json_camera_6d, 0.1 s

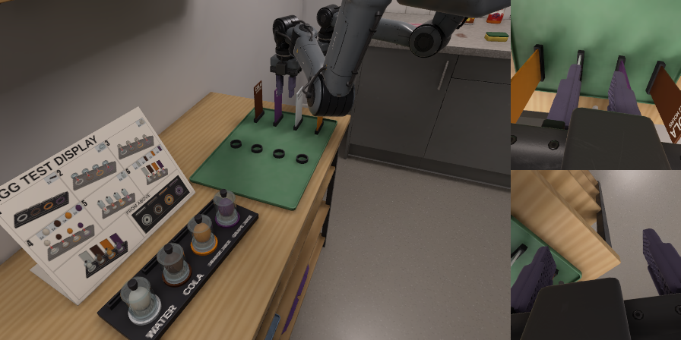R 277 -399 1314, 5 78 63, 81 -39 43, 94. L 105 -271 1127, 5 78 62, -89 -25 38, 32. Base. Camera 680, -4 -78 -63
{"right": {"position": [0.277, -0.399, 1.314], "rotation": [-0.579, -0.492, 0.650, 0.814, -0.393, 0.428], "gripper": 0.094}, "left": {"position": [0.105, -0.271, 1.127], "rotation": [-0.454, 0.572, -0.683, -0.890, -0.251, 0.381], "gripper": 0.032}, "base": [0.000, 0.000, 0.000]}

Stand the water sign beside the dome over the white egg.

{"right": {"position": [0.277, -0.399, 1.314], "rotation": [-0.579, -0.492, 0.650, 0.814, -0.393, 0.428], "gripper": 0.094}, "left": {"position": [0.136, -0.296, 1.155], "rotation": [-0.430, 0.581, -0.691, -0.902, -0.242, 0.358], "gripper": 0.032}, "base": [0.000, 0.000, 0.000]}
